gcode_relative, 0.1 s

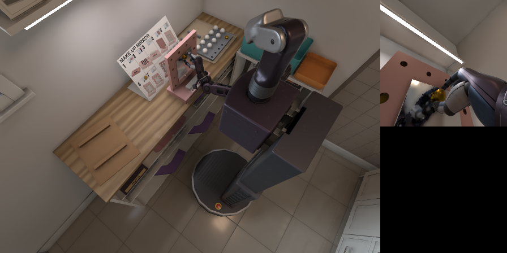R 526 -224 1029, 100 3 0, 2 -40 92, 17, tips 13 19 104, 13 59 105, 5 37 54, -8 34 49, -18 34 45. Base. Camera -18 352 1817, 30 -31 -90, -77 -64 -4

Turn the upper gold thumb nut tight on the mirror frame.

G91 G1 X0.4 Y0.3 Z0.3 A-12.0 B-0.6 C0.0 S16.9
M100 (index) 0.0 1.1 -0.2
M100 (middle) 0.0 0.0 1.0
M100 (little) -0.2 0.0 2.8
